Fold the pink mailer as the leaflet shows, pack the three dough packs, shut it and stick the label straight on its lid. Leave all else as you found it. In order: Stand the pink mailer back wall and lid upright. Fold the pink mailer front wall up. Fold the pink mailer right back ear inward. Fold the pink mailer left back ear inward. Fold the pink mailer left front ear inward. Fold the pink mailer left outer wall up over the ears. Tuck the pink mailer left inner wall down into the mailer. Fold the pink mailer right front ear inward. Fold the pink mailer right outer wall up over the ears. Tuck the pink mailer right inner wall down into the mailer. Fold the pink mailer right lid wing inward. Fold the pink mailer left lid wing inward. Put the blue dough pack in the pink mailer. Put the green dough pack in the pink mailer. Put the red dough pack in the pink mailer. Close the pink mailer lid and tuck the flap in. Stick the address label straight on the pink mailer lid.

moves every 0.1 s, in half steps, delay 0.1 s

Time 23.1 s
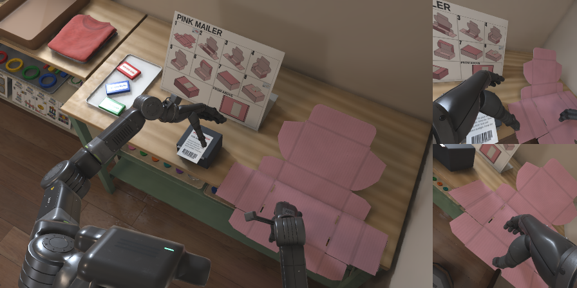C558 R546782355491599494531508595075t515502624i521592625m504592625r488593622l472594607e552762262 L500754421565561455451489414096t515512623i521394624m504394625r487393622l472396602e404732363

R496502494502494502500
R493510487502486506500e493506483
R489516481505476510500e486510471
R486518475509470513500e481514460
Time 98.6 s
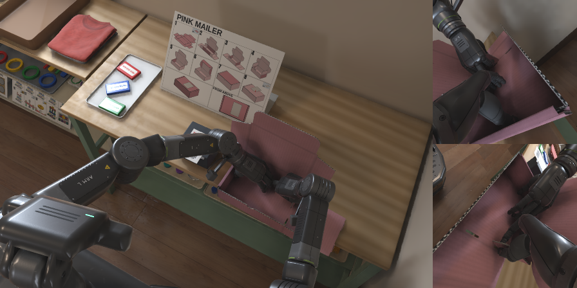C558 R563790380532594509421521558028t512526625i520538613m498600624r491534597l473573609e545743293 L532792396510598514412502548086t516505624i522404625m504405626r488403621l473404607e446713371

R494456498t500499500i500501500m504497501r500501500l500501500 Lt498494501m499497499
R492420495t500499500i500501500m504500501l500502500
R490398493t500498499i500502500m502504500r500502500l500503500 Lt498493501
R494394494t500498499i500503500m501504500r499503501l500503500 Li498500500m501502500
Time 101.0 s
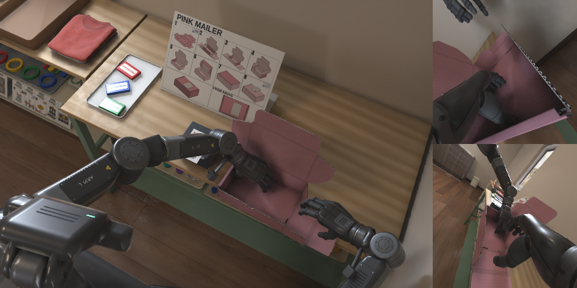C558 R569762349470590531437457565070t515505624i521588625m504593625r488588622l473590609e552747267 L532792396510599514412502548085t515505624i521405625m504405626r488403621l473404607e446713371

Rm500495500 Lt500493501
Lt500494501
R500502502t500502500i500498500m500499500r500498500l500499500 Lt500495501
R487512485490500499500t500508500i500492500m500494500r500493500l500494500 Li500501501
R473526464478498496500t500512500i500488500m500489500r500488500l500489500
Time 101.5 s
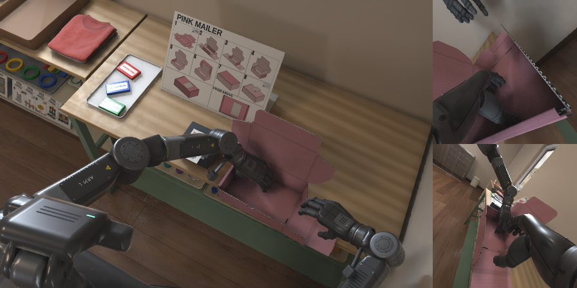C558 R569762349470591530437458565066t515506624i521587625m504588625r488587622l473589609e552747267 L532792396510599514412502548085t515504624i521404625m504405626r488403621l473404607e446713371

R464534451472498494500t500512500i500488500m500488500r500488500l500488500
R462536447470500494500t500511500i500488500m500488500r500488500l500488500 Lt500492501i499502500m500501500
R462534447470500496500t500509500i500488500m500488500r500488500l500488500 Lt500489501i499504500m500502500
R464536449472500496500t500509500i500495500m500489500r500495500l500496500 Lt500488501
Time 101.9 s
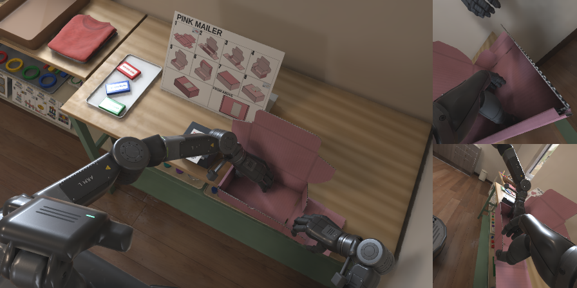C558 R562769337474596512435474572036t515521624i521571625m504573625r488572622l473573609e550749259 L532792396510599514412502548084t515504624i521404626m504405626r488403621l473404607e446713371

R474544466480498499500t500503500i500496500m500495500r500495500l500496500e484512473 Lt500490501
R489554487t500503500i500498500m500497500r500498500 Lt500492501i500503501m500499500
R496562500 Lt501494501i500503501
R502560504t501509498i500495499m500497499 Lt500495501i500502501
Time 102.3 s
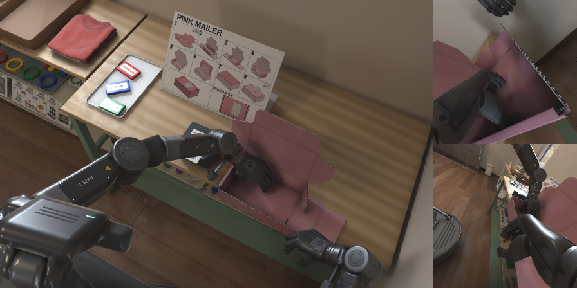C558 R557779330475597501435482573024t515526624i521565625m504565625r488566622l473568609e548752253 L532792396510598514412502548084t515504624i521404625m504406626r488403621l473404607e446714370

R513540519t500501500i500499500m500499500 Lt500496501m500499500
R529514538t500500501i500501500 Li500501500
R536498553t500498501 Lt500495501i500501500
R532494559m500501500 Lt500492501i500502500
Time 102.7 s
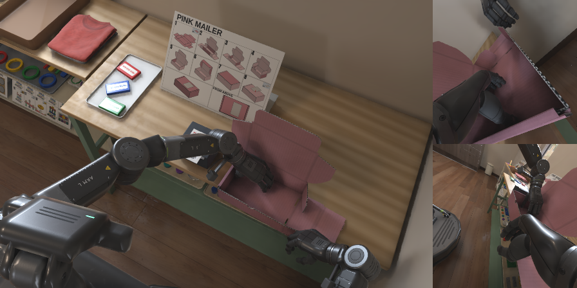C558 R561785335475597501435482573020t515529625i521564625m504564625r488565622l473567609e547752256 L532792396510598514412502548084t515504624i521405626m504405626r488403621l473404607e446714371

R521494564l499500500 Lm500501500
R511494567
R499496568 Lt500493501
R489496567 Lt500495501m500499500
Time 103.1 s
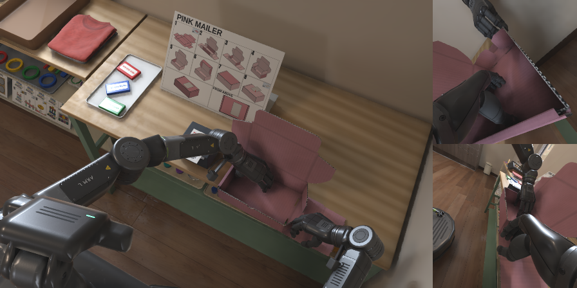C558 R565784347475597501434482573020t515529625i521565625m504564625r488565622l473567609e550748269 L532792396510599514412502548084t515504624i521404625m504406626r488403621l473404607e446713371

R483498565 Li500501501
R481496565 Lt500496501
R474498550
R467498534 Lt500493501i500502500m500501500
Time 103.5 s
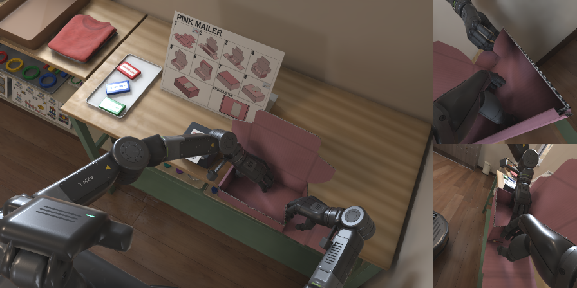C558 R561783360475597501434482573020t515529625i521564625m504565625r488565622l472567609e550746280 L532792396510599514412502548084t515504624i521405626m504405626r488403621l473404607e446713371

R475482516 Lt500488501i500504500m500502500
R491458507 Lt500486501i500505500
R504442502 Lt500488501
R506442502 Lt500491501i500504501
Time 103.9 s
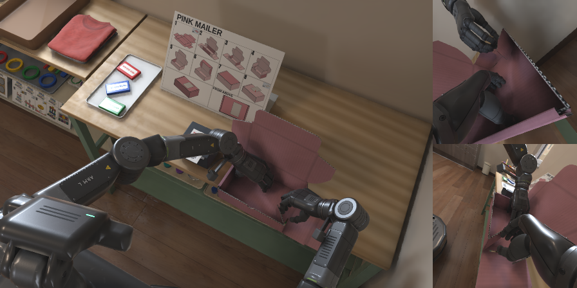C558 R557778362475597501434482573020t515529625i521564625m504565625r488565622l472567609e548746282 L532792396509599514412502548083t515504624i521404625m504407626r488403621l473404607e446713371

R504460502i500501501 Lt500493501i500503501m500499500
R502482502 Lt500494501
Lt500495501i500502501m500498500
Ri500499499 Lt500496501i500501500
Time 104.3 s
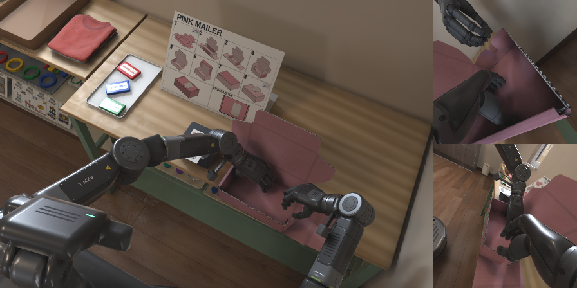C558 R558771362475597501435482573021t515529625i521565626m504565625r488565622l472567609e550744283 L532792396510599514412502548084t515504624i521404625m504406626r488403621l473404607e446713371

hold
hold
R506506476506514498500t500497500i500503500m500503500r500503500l500503500
R512512449514526499500t500491500i500509500m500509500r500509500l500509500
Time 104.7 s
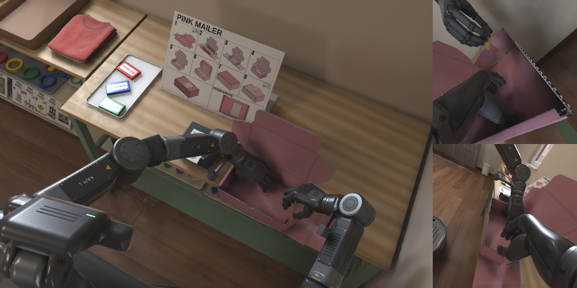C558 R558771362475597502435482574020t515529625i521564625m504565625r488565622l472567609e550744283 L532792396510599514412502548085t515505624i521405625m504405626r488403621l473404607e446713371

R513516431518532499500t500486500i500514500m500513500r500511500l500513500
R513512433518530499500t500483500i500517500m500516500r500512500l500516500
R511512433516530497500t500485500i500514500m500514500r500513500l500513500e455540402
R513514435516532497500r500511500
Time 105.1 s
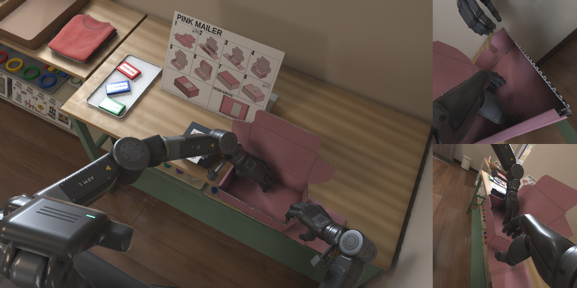C558 R561773349479596519452472583053t515513625i521581625m504581625r488579622l472584610e546753263 L532792396510598514412502548085t515505624i521404625m504405626r488403621l473404607e446714371

R511516437518532499500l500503499
R511516435518530499500
R511520439516530497500
R510528449516530497500
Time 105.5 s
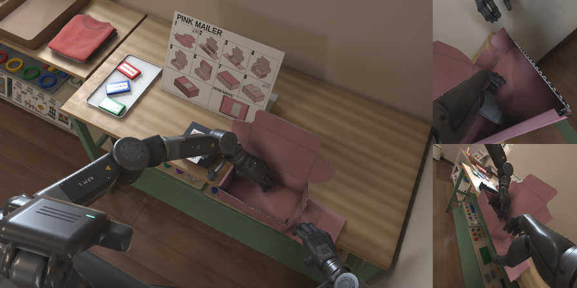C558 R563776335486592536471462588065t515506625i521587625m504587625r488587622l473587610e534760244 L532792396510598514412502548085t515504624i521404625m504405626r488403621l473404607e446714370

R502552470516530495500l499504499
R496574494517530493500
R492588505517530491500l499503499
R491590507517530489500e420512492
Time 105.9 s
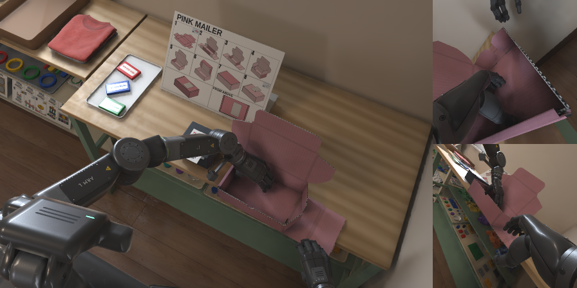C558 R564787330499587549489451587065t515506625i521587625m504587625r488588622l472589609e516764236 L532792396510598514412502548085t515504624i521404625m504405626r488403621l473404607e446714370

R489590507517530489500e437504483
R492588505517530489500e447502488
R490590505517530489500e445506508
R492584505515528491500e448508526
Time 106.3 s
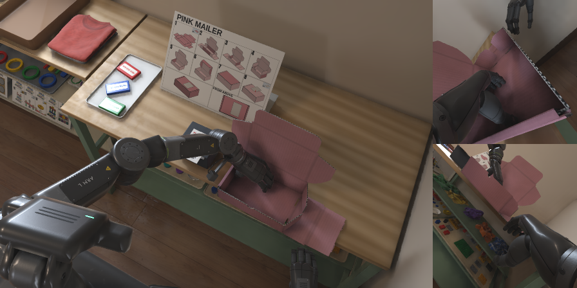C558 R563805331516580558503441580065t515506625i521587625m504587625r488588622l472590609e503766234 L532792396510598515412502548085t515504624i521404625m504405626r488403621l473404607e446714370

R494554506508518495500e464506523
R498522504502508496500e485502511
hold
hold
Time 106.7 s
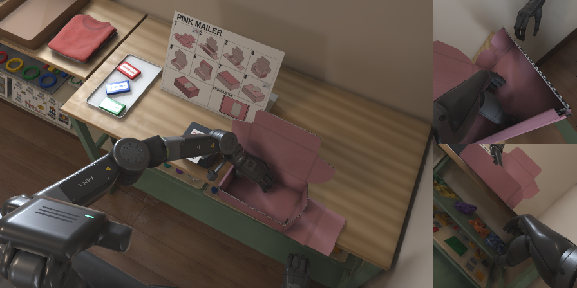C558 R562814331526575560509436576065t515506625i521587625m504587625r488588622l472590609e495767238 L532792396510598514412501548085t515504624i521404625m504405626r488403621l473404607e447714370

hold
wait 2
R502498502
hold
hold
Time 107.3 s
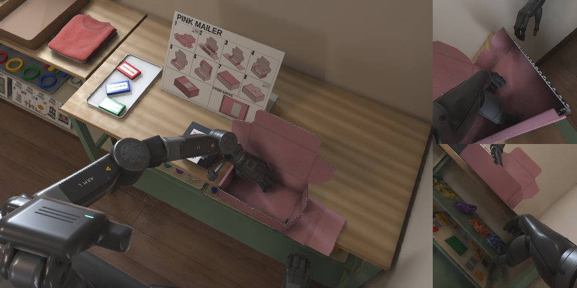C558 R562814331526576560509436576065t515506625i521587625m504587625r488588622l472590609e495767238 L532792396510598514412502548085t515504624i521404625m504405626r488403621l473404607e447714370

hold
R512500523e522502504
R525500540e543502509
R530500550e555502514
R529496546500500502500e553498512
